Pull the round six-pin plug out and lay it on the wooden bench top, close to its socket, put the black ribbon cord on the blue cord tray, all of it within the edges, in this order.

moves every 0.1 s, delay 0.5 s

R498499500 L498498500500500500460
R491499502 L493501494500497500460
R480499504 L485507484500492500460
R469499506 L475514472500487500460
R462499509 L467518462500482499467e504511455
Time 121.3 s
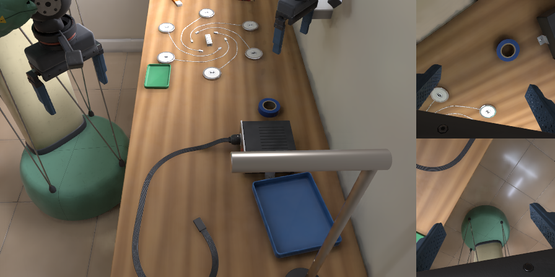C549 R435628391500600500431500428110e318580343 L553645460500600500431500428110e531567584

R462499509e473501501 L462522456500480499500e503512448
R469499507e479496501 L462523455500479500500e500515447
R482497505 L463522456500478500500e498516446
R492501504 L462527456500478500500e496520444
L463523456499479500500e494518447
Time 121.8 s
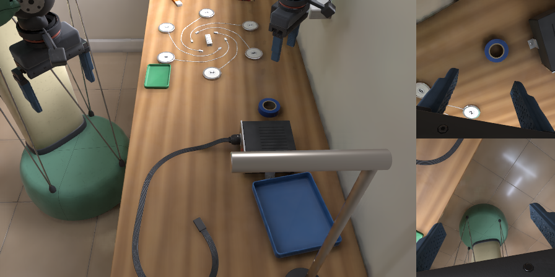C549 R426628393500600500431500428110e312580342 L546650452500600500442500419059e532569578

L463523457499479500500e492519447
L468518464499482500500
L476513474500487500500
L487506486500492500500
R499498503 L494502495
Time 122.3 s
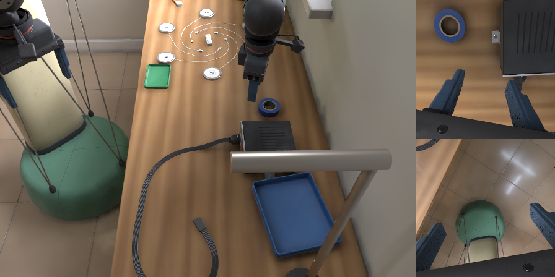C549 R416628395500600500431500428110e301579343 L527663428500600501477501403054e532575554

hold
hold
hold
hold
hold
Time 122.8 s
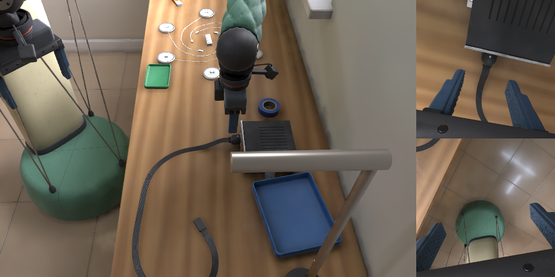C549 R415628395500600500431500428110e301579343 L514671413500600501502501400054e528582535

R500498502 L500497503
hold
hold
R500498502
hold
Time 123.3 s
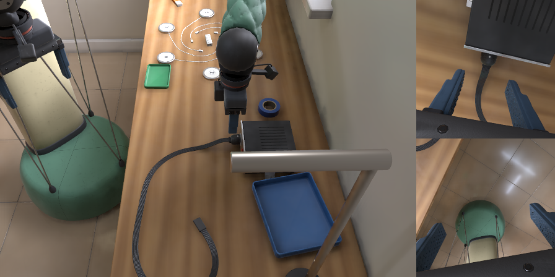C549 R415628395500600500431500428110e301579343 L514671413500600501502501400054e528582535

L501502501
L505514500499500499500
L508526499
L508532500
L506530499
L503527500
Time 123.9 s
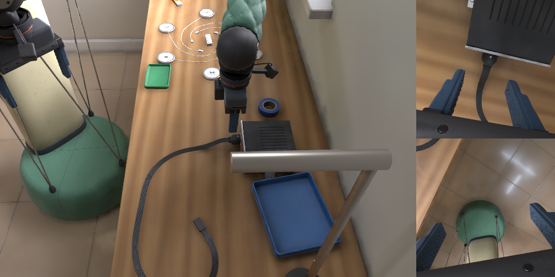C549 R415627395500600500431500428110e301579343 L514671414500600501502501400054e529582535

L500521501500500500460
L499511502500500500460
L500502502499500500460
L501498501499500500473
L500498501
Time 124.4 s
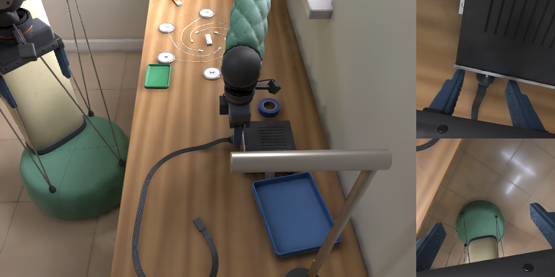C549 R416628395500600500431500428110e301579343 L518684413500600500502500400054e527589534

L499498501
L497498501
L495498501
L494498501
L492498501
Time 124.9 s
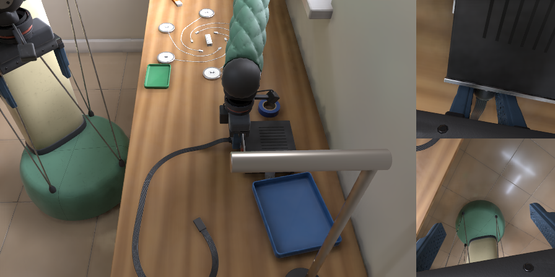C549 R415627395500600500431500428110e301579343 L518690413500600500502500400026e526593533

L491498501500500501500
L489498501
L486498501500500501500
L482498499500498501500
L479498496500498501500
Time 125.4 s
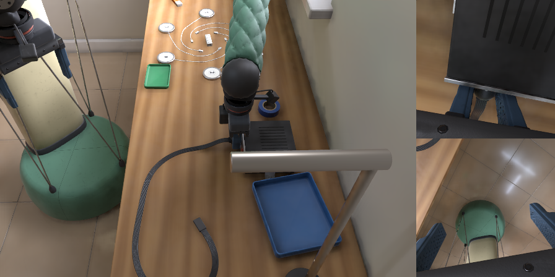C549 R416628395500600500431500428110e301579343 L518690413501600500502500400026e526593533

L482499486500499500500
L490501478500498499500
L493505478
R501499501 L494508483
L496510491
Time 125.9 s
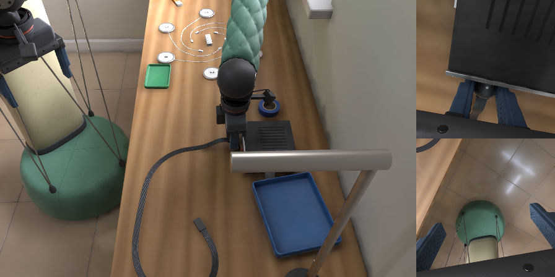C549 R416627396500600500431500428110e301579343 L515690413502600500504500400026e526593533

L497508497
R500498503 L499504500
hold
L500499501
hold
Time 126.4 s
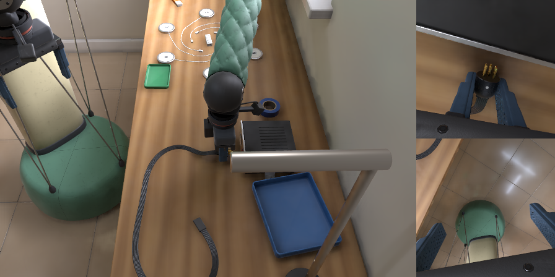C549 R415628395500600500431500428110e301579343 L509692403502600501506501400026e523596523

L500499501500500500528
hold
hold
hold
L500496502
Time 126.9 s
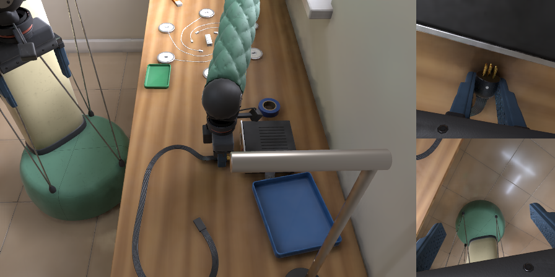C549 R415627396500600500431500428110e301579343 L508695402502600500506500400026e522598521

L500484502
L498472500e500490495
L495465496500504500500e500484492
L489466491500510500500e498486487
L480478485500521501500e493495476
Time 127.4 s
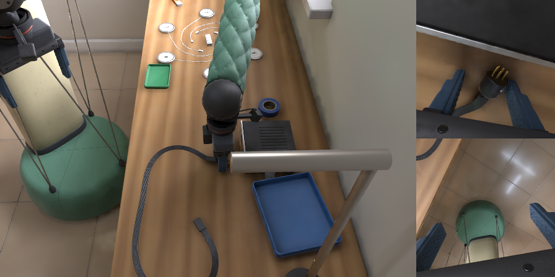C549 R415628395500600500431500428110e301579343 L508695402502600500506500400054e522598521

R500498501 L475490478500530501484e488501468
L470499474500535500500e485504465
L469501473500536500500e483505463
L469501474500535500500e482505463
L468500473500535500500e480505462
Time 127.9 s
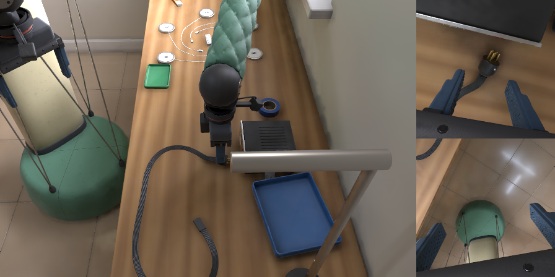C549 R415628396500600500431500428110e301579343 L506683400502600500499500400054e523591521

L468501474500535500500e479506464
L468500474500535501500e477507462
L468501473500536501500e475507461
L469501473500535500500
L471502475500534500500
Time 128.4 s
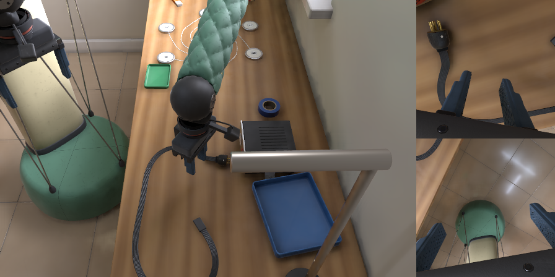C549 R415628395500600500431500428110e302579343 L491681386501600500442500418038e517590506

L471504476500533500500
L475511479500523500500e473513471
L477516482500513500500e473513473
L483518487499505500500
L488516491
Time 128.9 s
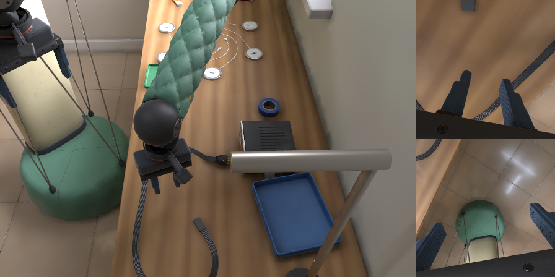C549 R415627395500600500431500428110e302579343 L476683373500600500407500463038e507591489

L495509497
L497502500500500500500
hold
hold
hold
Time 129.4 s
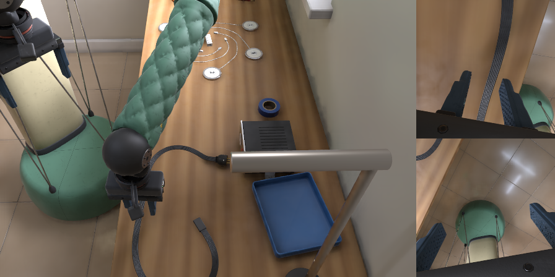C549 R415627395500600500431500428110e302579343 L461690360500600500400500505038e496595477

L500501501
L500503501
L500504502
L501503502
L501503502
L500503501
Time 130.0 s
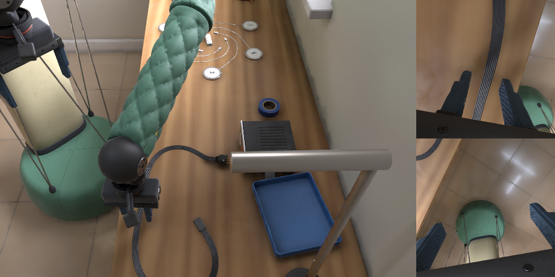C549 R415627395500600500431500428110e302579343 L460692359500600500400500505038e494597475

L500504501
L500504501
L500498502
hold
hold
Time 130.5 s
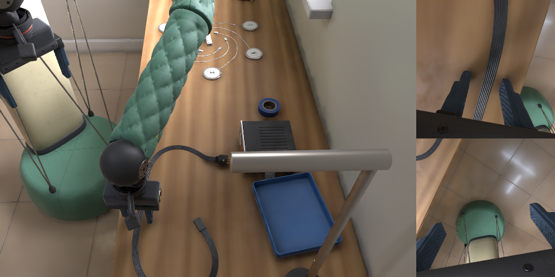C549 R415627395500600500431500428110e302579343 L460695359500600500400500505038e493599475

hold
hold
hold
L499498501500500500462
hold
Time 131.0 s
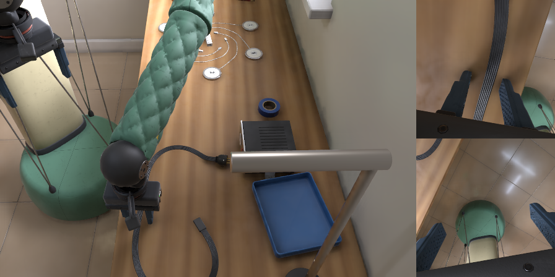C549 R415628395500600500431500428110e302579343 L460696359500600500400500505038e493600475

L500498501
hold
hold
hold
L500496502
L503489504499500497500
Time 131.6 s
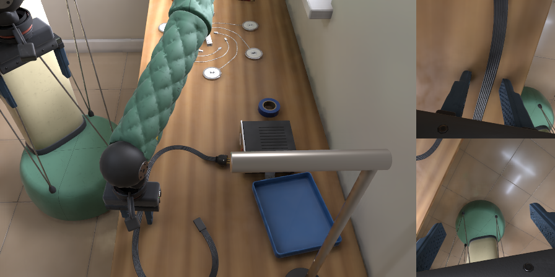C549 R415627395500600500431500428110e302579343 L460696359500600501400500505038e493600475

L507479507499500494500
L515464513500501490500
L524452520500502487500e514464505
L534444526500502486500e520455513
L540442531501502487500e521456517
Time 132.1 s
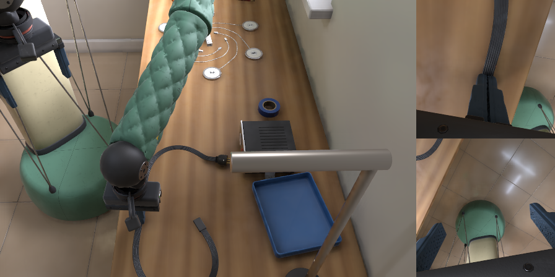C549 R415627395500600500431500428110e302579343 L460695359500600501400500505000e493600475

L543441533502502489500e522460524
L543442533502503493500e522465528
L541444532502503497500e521467532
L541444532502503499500
L542441532501503500500
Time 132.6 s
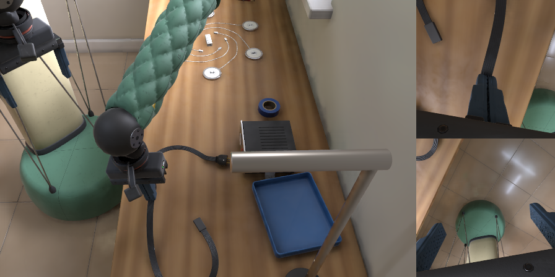C549 R415627395500600500431500428110e302579343 L470677366518598499402518507000e502583481

L539444532501503500500e516476535
L533443527501503500500e511475529
L527443522501503500500e507475523
L521443516501503500500e503476516
L514446511501503500500e500479509
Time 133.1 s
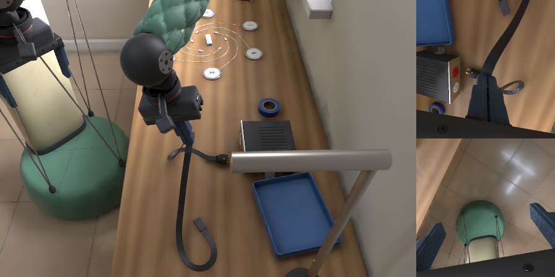C549 R416627395500600500431500428110e302578343 L492647382529596500405529513000e516561499

L508448507501502500500e498481504
L503452505501502500500e496483498
L501456503500502500500e496485498
L501461501e495486496
L500464498
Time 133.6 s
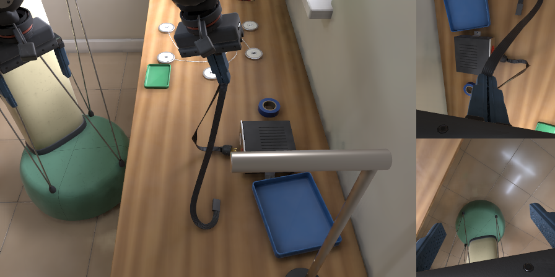C549 R415627396500600500431500428110e301579343 L508621394529596499406529518000e522546517

L500467495
L500473492499501499500
L501477490
L503480489499500500500
L507483488
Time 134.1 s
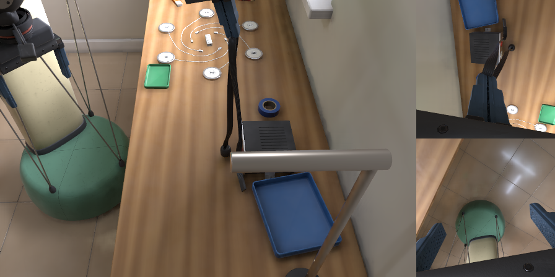C549 R415627395500600500431500428110e301579343 L511596397529596499407529522000e521534522

L517488489
L525491489e494503483
L532495489e494504483
L535497489e494506481
L535498490
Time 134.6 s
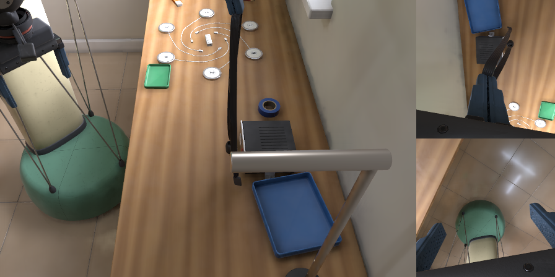C549 R415627395500600500431500428110e301579343 L511581391529596498407529523000e519529518

L535498490
L535498492
L534499496
L534499500500500499500
L534498502e495509484
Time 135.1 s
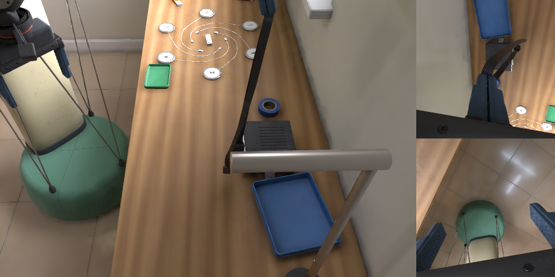C549 R415627395500600500431500428110e302579343 L525578384529596498407529522000e517529513

L532498502e494507485
L527498503498500500500e496508486
L518498503
L510498503
hold
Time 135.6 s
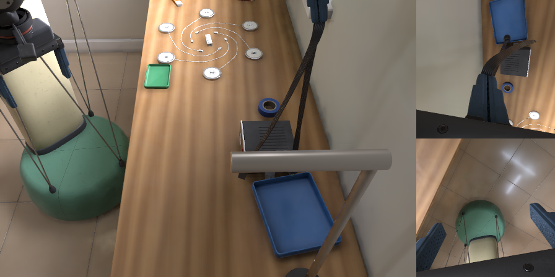C549 R415627395500600500431500428110e301579343 L541578380529596498407529522000e516532509

hold
L500498502
hold
hold
hold
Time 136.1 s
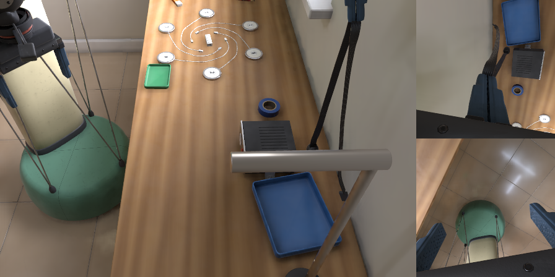C549 R415627395500600500431500428110e301579343 L555578380529596497407529522000e515533508

hold
hold
hold
hold
hold
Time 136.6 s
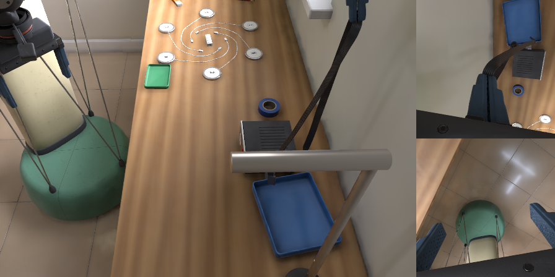C549 R415627395500600500431500428110e301579343 L556578380529596497407529522000e515533508

hold
hold
hold
hold
hold
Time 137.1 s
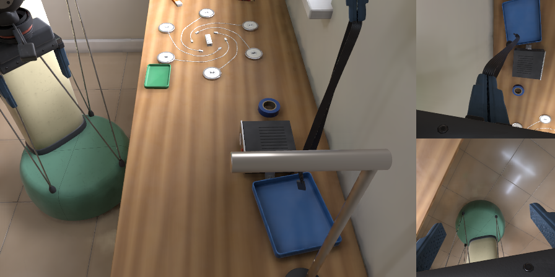C549 R415627395500600500431500428110e301579343 L556578380529596497407529522000e515533508

hold
hold
hold
hold
hold
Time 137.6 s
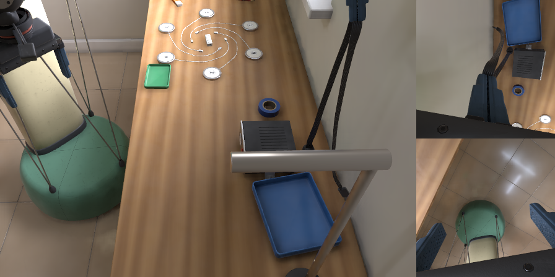C549 R415627395500600500431500428110e301579343 L556578380529596497407529522000e515533508

hold
hold
hold
hold
hold
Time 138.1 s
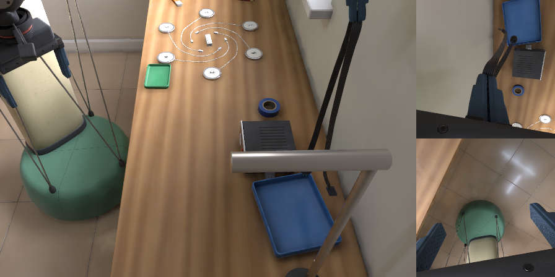C549 R415627395500600500431500428110e301579343 L556578380529596497407529522000e515533508

hold
hold
hold
hold
hold
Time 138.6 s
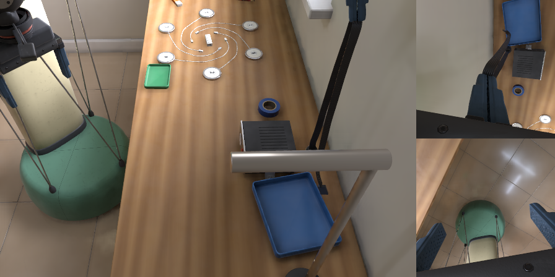C549 R415627395500600500431500428110e301579343 L556578380529596497407529522000e515533508

hold
hold
hold
hold
hold
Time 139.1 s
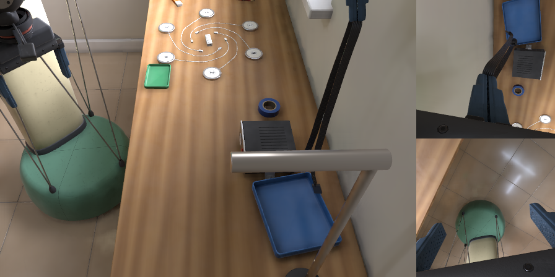C549 R415627395500600500431500428110e301579343 L556578380529596497407529522000e515533508

hold
hold
hold
hold
hold
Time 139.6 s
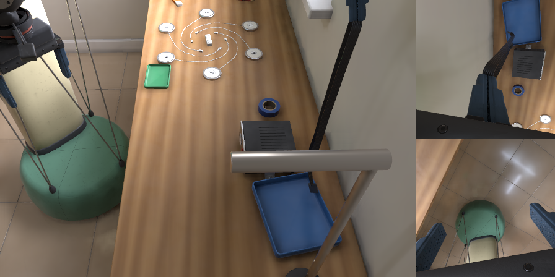C549 R415627395500600500431500428110e301579343 L556578380529596497407529522000e515533508

L497502497
L495507491499501500500
L492516485
L490523482498500500500
L486529472496500500500e487521467
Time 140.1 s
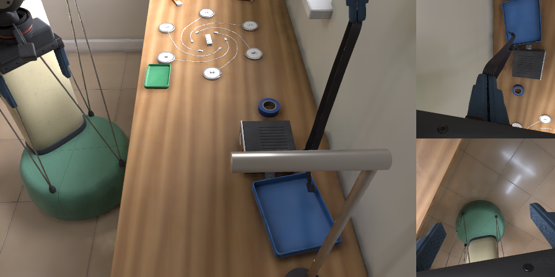C549 R415627395500600500431500428110e301579343 L556578380529596497407529522000e515533508

L484531463494501499500
L483534457492501499500
L485537455490501499500
L491539458487502500500e484537466
L498542464486503499500e487536473
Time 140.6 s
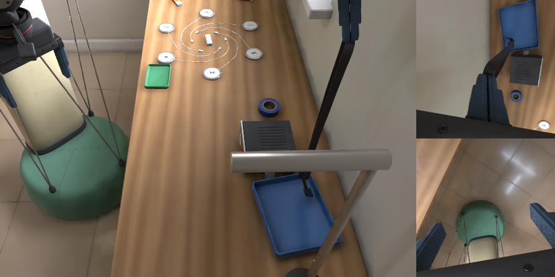C549 R415627395500600500431500428110e301579343 L553584374529596495407529522000e514537503

L510543478488502499500
L518544491491501500500
L527546506
L531544519
Re503503500 L531541534503500499500e503526505
